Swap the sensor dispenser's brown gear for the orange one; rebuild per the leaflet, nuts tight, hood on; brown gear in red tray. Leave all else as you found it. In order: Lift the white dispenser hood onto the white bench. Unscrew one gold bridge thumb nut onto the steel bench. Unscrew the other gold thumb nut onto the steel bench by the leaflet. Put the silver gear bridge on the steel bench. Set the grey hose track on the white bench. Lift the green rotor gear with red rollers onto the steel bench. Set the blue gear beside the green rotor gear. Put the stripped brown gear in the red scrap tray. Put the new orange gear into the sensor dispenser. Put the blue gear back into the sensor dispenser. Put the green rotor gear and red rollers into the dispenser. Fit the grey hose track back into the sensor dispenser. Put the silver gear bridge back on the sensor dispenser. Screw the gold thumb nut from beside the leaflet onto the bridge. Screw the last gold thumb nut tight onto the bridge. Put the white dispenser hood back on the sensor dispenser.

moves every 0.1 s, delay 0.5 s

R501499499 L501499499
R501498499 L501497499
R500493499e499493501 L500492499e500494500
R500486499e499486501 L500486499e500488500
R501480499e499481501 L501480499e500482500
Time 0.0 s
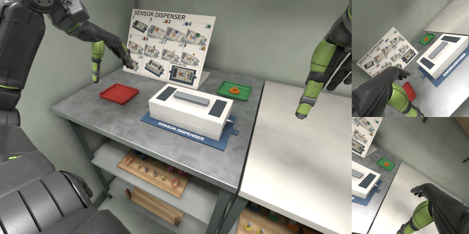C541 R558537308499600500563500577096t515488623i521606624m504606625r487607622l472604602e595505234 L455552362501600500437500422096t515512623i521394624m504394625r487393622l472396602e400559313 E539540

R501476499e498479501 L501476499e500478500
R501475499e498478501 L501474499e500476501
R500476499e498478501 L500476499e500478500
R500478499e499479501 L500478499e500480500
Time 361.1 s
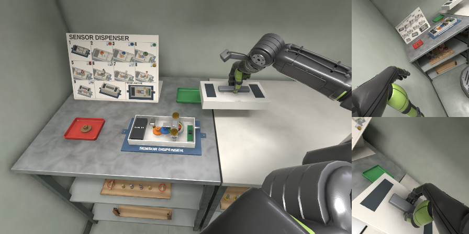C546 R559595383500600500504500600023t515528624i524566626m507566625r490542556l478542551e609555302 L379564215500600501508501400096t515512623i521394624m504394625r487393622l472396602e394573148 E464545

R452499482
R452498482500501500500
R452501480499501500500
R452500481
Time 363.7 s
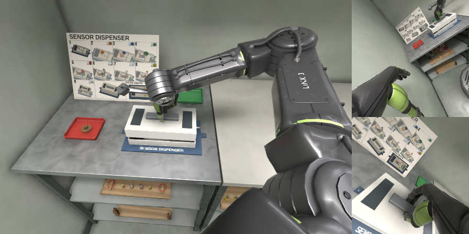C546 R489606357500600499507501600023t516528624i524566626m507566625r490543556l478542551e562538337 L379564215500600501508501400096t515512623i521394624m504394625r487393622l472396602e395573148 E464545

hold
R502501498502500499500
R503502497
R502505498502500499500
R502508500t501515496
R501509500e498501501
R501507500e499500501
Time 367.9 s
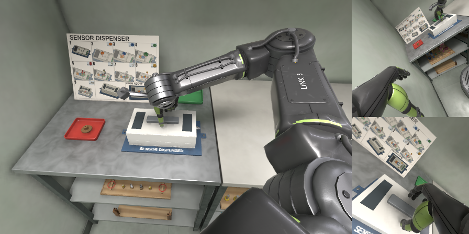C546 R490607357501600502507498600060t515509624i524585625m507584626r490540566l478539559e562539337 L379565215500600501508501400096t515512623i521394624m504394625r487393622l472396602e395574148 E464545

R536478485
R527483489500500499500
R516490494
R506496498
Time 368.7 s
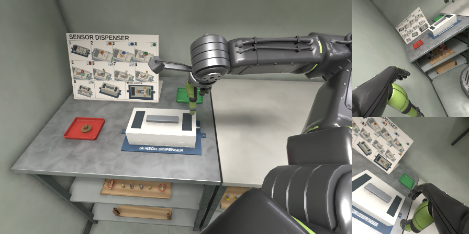C545 R515580345500600502507498600060t515509624i524585625m507585626r490540566l479539560e589537324 L379563215500600501508501400096t515512623i521394624m504394625r487393622l472396602e394573149 E464545

hold
hold
R499500501
hold
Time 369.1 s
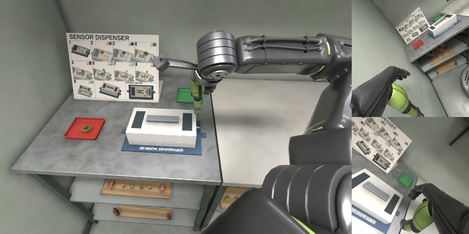C546 R517579345501600502507498600060t515509624i524585625m507585626r490540566l479539560e591537323 L379564215500600501508501400096t515512623i521394624m504394625r487393622l472396602e394573148 E464545

hold
hold
hold
hold
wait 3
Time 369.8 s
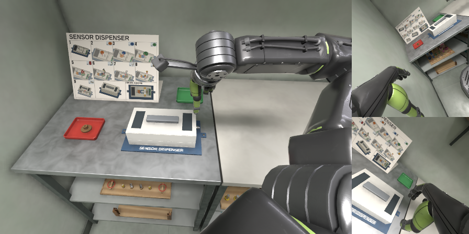C546 R516580345501600502507498600060t515509624i524585625m507585626r490540566l479539560e590537323 L379564215500600501508501400096t515512623i521394624m504394625r487393622l472396602e394573148 E464545

hold
hold
hold
hold
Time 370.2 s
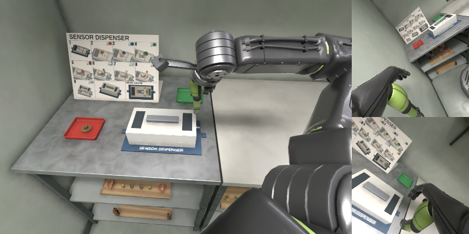C546 R516580345501600502507498600060t515509624i524585625m507585626r490540566l479539560e590537323 L379564215500600501508501400096t515512623i521394624m504394625r487393622l472396602e394573148 E464545

hold
hold
hold
hold
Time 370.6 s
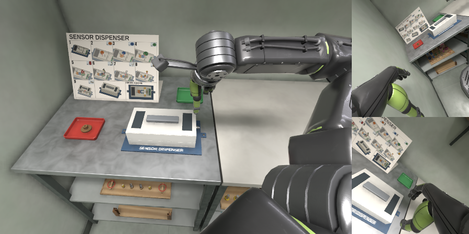C546 R516580345501600502507498600060t515509624i524585625m507585626r490540566l479539560e590537323 L379564215500600501508501400096t515512623i521394624m504394625r487393622l472396602e394573148 E464545

done
